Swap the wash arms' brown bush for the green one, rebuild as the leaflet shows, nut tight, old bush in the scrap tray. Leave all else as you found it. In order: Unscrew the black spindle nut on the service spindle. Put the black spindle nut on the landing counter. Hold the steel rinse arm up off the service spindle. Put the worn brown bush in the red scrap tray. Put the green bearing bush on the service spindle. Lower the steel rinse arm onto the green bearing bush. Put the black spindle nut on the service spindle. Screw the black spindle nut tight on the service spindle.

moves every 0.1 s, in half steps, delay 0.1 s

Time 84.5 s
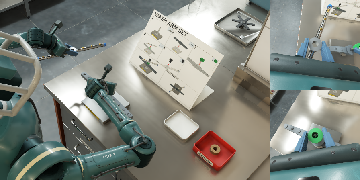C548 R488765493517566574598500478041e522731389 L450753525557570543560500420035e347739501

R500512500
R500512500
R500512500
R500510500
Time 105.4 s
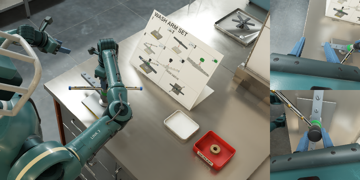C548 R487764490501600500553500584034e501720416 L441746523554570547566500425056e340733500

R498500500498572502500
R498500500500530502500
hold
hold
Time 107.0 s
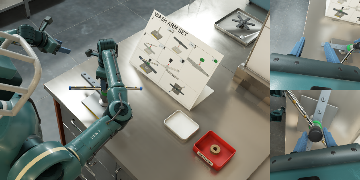C548 R486764490500600500507500600044e501719416 L441746523554570547566500425056e340733500

R500500500502390498500e504488499
R500500500502390498500
R500500500500390500500
R500500500500390500500
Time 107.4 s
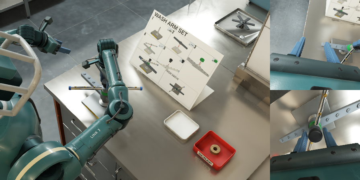C548 R487764490500600500431500572044e502718416 L441746523554570547566500425056e340733500

R500500500502390498500
R500500500502390498500e502490500
R500500500502390500500
R500498500502392500500
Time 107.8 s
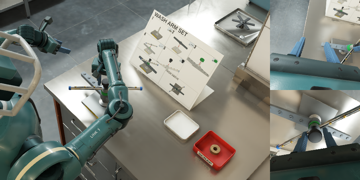C548 R487764490500600500400500508044e502717416 L441746523554570547566500425056e340733500

R500500500502392500500
R500500500502390498500
R500500500502390498500e502492498
R500500500502390498500
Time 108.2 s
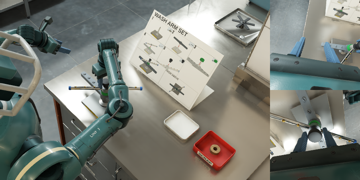C548 R487764490500600500434500424044e502716416 L441746523554570547566500425056e340733500

R500500500502390498500
R500500500502390500500
R500500500502390500500e500494502
R500500500502390498500
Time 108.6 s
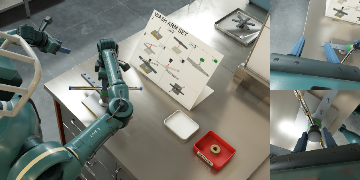C548 R487764490499600500512500401044e502715416 L441746523554570547566500425056e340733500

R500500500502394498500
R500502500500428500500
R500500500500470500500
hold
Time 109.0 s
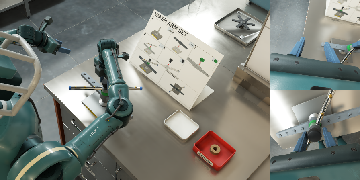C548 R487764490500600500568500427044e502715416 L441746523554570547566500425056e340733500

hold
R500500502500502500478
hold
hold
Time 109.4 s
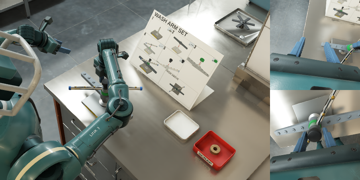C548 R487764490500600500569500427036e502715416 L441746523554570547566500425056e340733500

hold
R500500500500502500500
R500500500500536500500e502496498
R500500500500582500500
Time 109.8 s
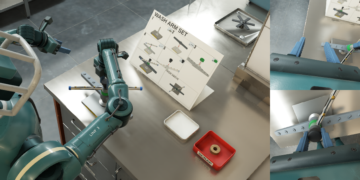C548 R487764490500600500566500425034e502714416 L441746523554570547566500425056e340733500

R500500498498604500500
R500500498498610502500
R500500498498610502500e500500502
R500500498498610502500
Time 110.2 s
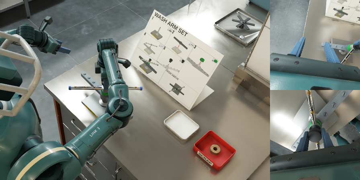C548 R487764490500600501504501400034e502715415 L441746523554570547566500425056e340733500

R500500498496610501500
R500500498495610503500
R500500498495610503500e495500503
R501500496495610503500
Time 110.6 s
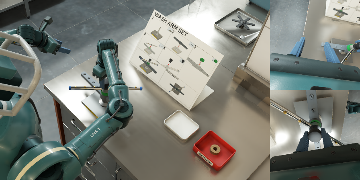C548 R487764490501600502422502437034e502716415 L441746523554570547566500425056e340733500

R499500496495610505500
R499500496495610505500
R499500496497610506500e500502500
R498500498497610506500
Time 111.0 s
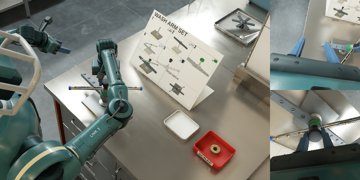C548 R487764490502600501401502515034e502717416 L441747523554570547566500425056e340733500

R498500498499610506500
R498500498499610506500
R498500498499610506500
R498500498501610504500e505508497
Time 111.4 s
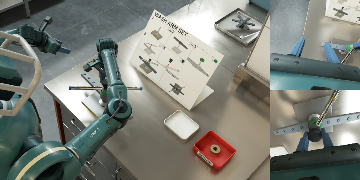C548 R487764490501600499445501583034e501718416 L441746523554570547566500425056e340733500

R498500498502610502500
R498500498500610502500
R498500498500610502500e503506496
R498500500500610502500
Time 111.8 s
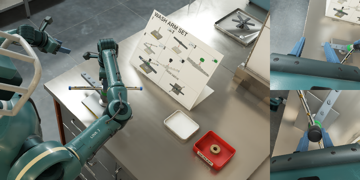C548 R487764490501600500524500597034e501719416 L441746523554570547566500425056e340733500

R498500500500610502500
R498500500500608502500
R498500500498572502500
R498500500500528502500
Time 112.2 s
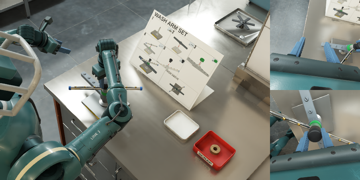C548 R487764490501600500586499551034e501721416 L441746523554570547566500425056e340733500

R498500500500506502500
hold
R498500500500500502510
hold
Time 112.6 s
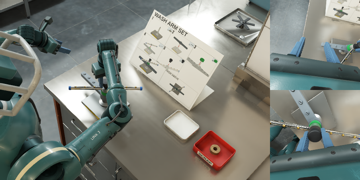C548 R487764490501600500589499546034e501722416 L441746523554570547566500425056e340733500

hold
hold
R502500500500498500500
R500500500500462500500e502490500
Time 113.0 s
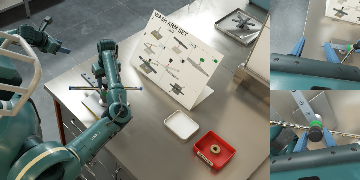C548 R487764490500600500589500546044e501722416 L441746523554570547566500425056e340733500

R500500500500418500500
R502498500502396500500
R500500500502392500500
R500500498502392498500
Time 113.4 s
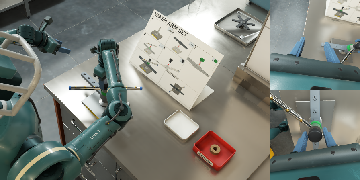C548 R487764490500600500537500593044e501720416 L441746523554570547566500425056e340733500

R500500500502390498500e504488499
R500500500502390500500
R500500500502390500500
R500500500502390498500
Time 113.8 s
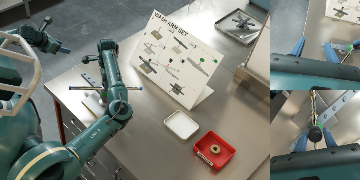C548 R487764490500600500456500590044e502718416 L441746523554570547566500425056e340733500

R500500500502390498500
R500500500500392500500e500488500
R500500500500392500500
R500500500502390498500
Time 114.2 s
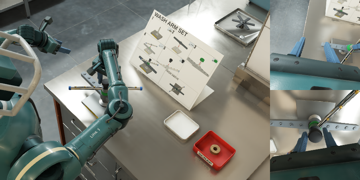C548 R487764490500600500408500539044e502717416 L441746523554570547566500425056e340733500

R500500500502390498500
R500500500502390500500
R498500500502390500500e502490500
R500500500502392498500
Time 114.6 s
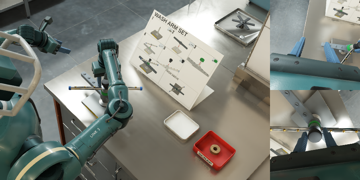C548 R487764490500600500414500448044e502716416 L441746523554570547566500425056e340733500

R500498500502392498500
R500500500502390500500
R500500500502390500500
R500500500502390498500e502492498
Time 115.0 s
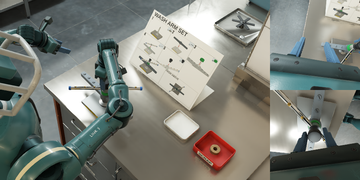C548 R487764490500600500470500405044e502715416 L441746523554570547566500425056e340733500

R500500500502390498500
R500500500502390500500
R500500500502394500500
R500500500502428498500
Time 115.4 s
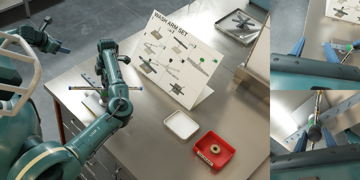C548 R487764490500600500558500419044e502715416 L441746523554570547566500425056e340733500

R500500500500472498500
hold
hold
R500500500500500500478
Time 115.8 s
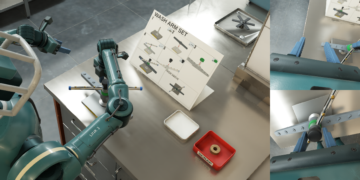C548 R487764490500600500568500427044e502715416 L441746523554570547566500425056e340733500

hold
hold
hold
R500500500500518502500
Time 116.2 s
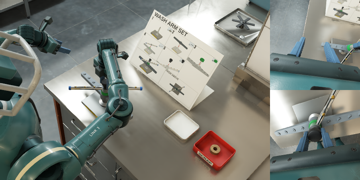C548 R487764490500600500568500427034e502715416 L441746523554570547566500425056e340733500

R500500500500560502500e502496498
R500500500498594500500
R500500500498608502500
R500500498498610502500
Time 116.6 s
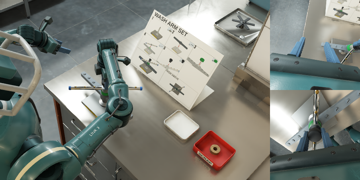C548 R486764490500600500514500401034e502715416 L441746523554570547566500425056e340733500

R500500498498610502500
R500500498496608501500e498498502
R500500498496610501500
R501500496495610503500
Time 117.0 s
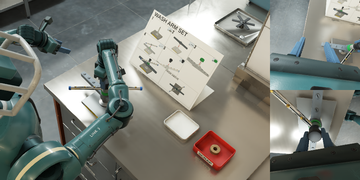C548 R487764491501600501436502423034e502715415 L441746523554570547566500425056e340733500

R501500496495610503500
R501500496495610505500
R499500496495610505500e495500503
R499500496495610505500
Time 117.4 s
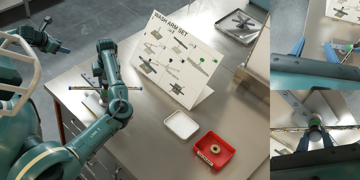C548 R487764491502600501401502484034e502717416 L441746523554570547566500425056e340733500

R499500496497610506500
R499500496499610506500
R497500495499610506500e502508498
R497500495499610506500
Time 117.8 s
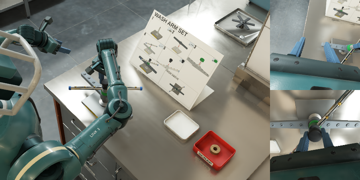C548 R487764490502600500429502570034e501717416 L441747523554570547566500425056e340733500

R496500497499608504500
R496500497499608504500e503504494
R496500497499610504500
R496500497500610502500
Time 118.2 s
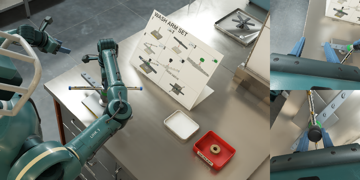C548 R487764490501600500504500600034e501718416 L441746523554570547566500425056e340733500

R496500497500610502500
R496500499500610502500
R496500499500610502500e500504500
R498500500500592502500
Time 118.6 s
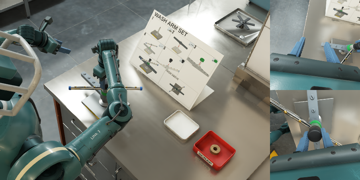C548 R487764490501600500576499565034e501720416 L441746523554570547566500425056e340733500

R498500500500550502500
hold
hold
R498500500500500502510
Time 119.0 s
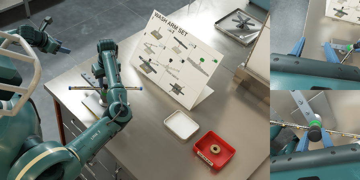C548 R487764490501600500589499546034e501721416 L441746523554570547566500425056e340733500

hold
hold
hold
R500500500500496500500
R500500500500462500500
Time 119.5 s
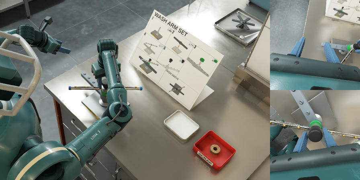C548 R487764490500600500588500547044e501721416 L441746523554570547566500425056e340733500

R500500500500420500500
R500500500502396500500
R500500500502390500500
R502500500502390498500e504488501
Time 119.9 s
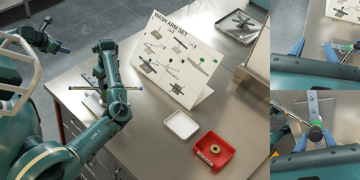C548 R486764490500600500555500584044e501720416 L441746523554570547566500425056e340733500

R500500500502392498500
R500500500502392500500
R500500500502390500500
R500500500502390498500e502492500
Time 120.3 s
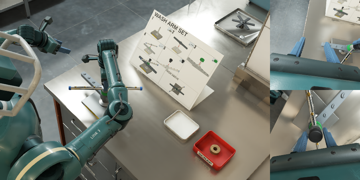C548 R487764490500600500466500594044e502719416 L441746523554570547566500425056e340733500

R500500500502390498500
R500500500500390500500
R500500500500390500500
R498498502502390498500e502488498
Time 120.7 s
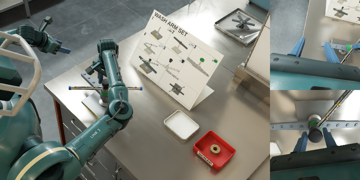C548 R487764490500600500407500538044e502718416 L441746523554570547566500425056e340733500

R500500500502390498500
R502500500502392500500
R500500500502392500500
R498500500502390500500
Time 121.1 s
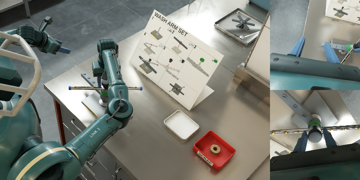C548 R487764490500600500406500467044e502716416 L441746523554570547566500425056e340733500

R500500500502390498500e502492498
R500500500502390498500
R500500500502390498500
R500500500502390500500
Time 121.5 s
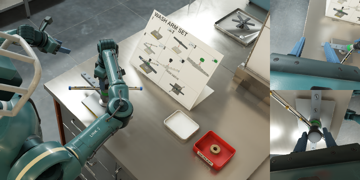C548 R487764490500600500461500408044e502715415 L441746523554570547566500425056e340733500

R500500500502390500500e500494502
R500500500502392498500
R500500500502394498500
R500500500500428500500
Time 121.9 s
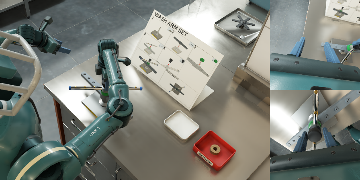C548 R487764490500600500542500409044e502715416 L441746523554570547566500425056e340733500

R500500500500472500500
hold
hold
R500500500500500500478
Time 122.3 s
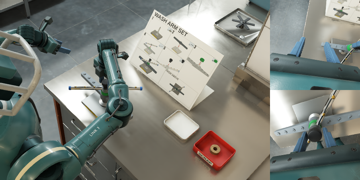C548 R487764490500600500569500427044e502715416 L441746523554570547566500425056e340733500

hold
hold
hold
hold
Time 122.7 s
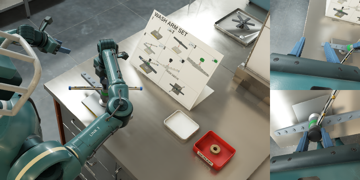C548 R486764490500600500569500427034e502715416 L441746523554570547566500425056e340733500

hold
R500500500500518500500
R500500500500558500500e502496500
R500500500498594500500
R500500500498606502500
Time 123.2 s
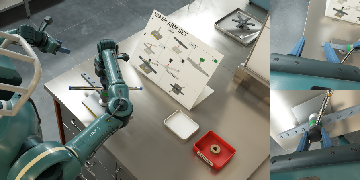C548 R486764490500600500553500415034e502714416 L441746523554570547566500425056e340733500

R500500498498608502500
R500500498496608501500e498500502
R500500498496608501500
R501500496496608501500
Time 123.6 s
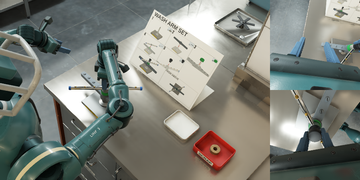C548 R486764490500600501465501406034e503715415 L441746523554570547566500425056e340733500

R501500496495608503500
R501500496495608503500e495502505
R501500496495608505500
R499500496495608505500
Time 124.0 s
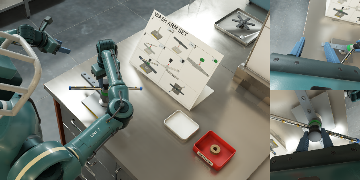C548 R487764491502600502408502461034e502716415 L441746523554570547566500425056e340733500

R499500496495608505500e496504501
R499500496497608506500
R499500496499608506500
R497500495499608506500e502506498
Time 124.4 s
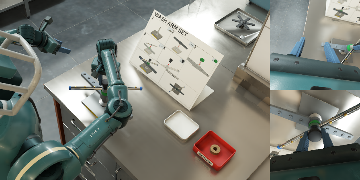C548 R487764491502600500405502531034e501717416 L441747523554570547566500425056e340733500

R497500495499610506500
R496500497501610506500
R496500497501608504500
R496500497501608504500e505506497
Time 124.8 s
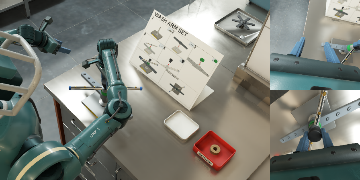C548 R487764490501600499468501595034e501719416 L441747523554570547566500425056e340733500

R496500497502600502500
R496500497500584502500
R496500499500568502500
R496500499500554502500
